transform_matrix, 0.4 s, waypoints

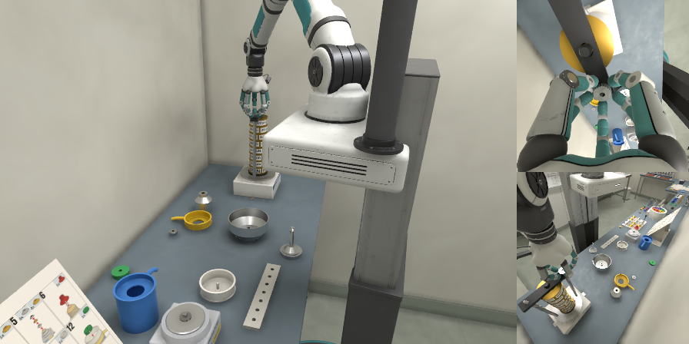R 464 -456 372, 0 0 -100, -43 90 0, 34, tips 0 -25 147, 25 -8 147, 14 20 146, -15 20 146, -23 -8 146. Base. Camera -96 858 749, 35 -84 -41, -92 -39 1
matrix: -0.902 -0.432 -0.004 0.464 -0.432 0.902 -0.003 -0.456 0.005 -0.001 -1.000 0.372; gripper: 0.034; thumb: 0.000 -0.025 0.147; index: 0.025 -0.008 0.147; middle: 0.014 0.020 0.146; ring: -0.015 0.020 0.146; little: -0.023 -0.008 0.146
base: 0.000 0.000 0.000

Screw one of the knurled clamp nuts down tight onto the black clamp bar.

matrix: -0.922 -0.387 0.002 0.464 -0.387 0.922 -0.002 -0.456 -0.001 -0.003 -1.000 0.372; gripper: 0.026; thumb: 0.000 -0.020 0.147; index: 0.020 -0.007 0.147; middle: 0.012 0.016 0.147; ring: -0.012 0.017 0.147; little: -0.019 -0.006 0.147
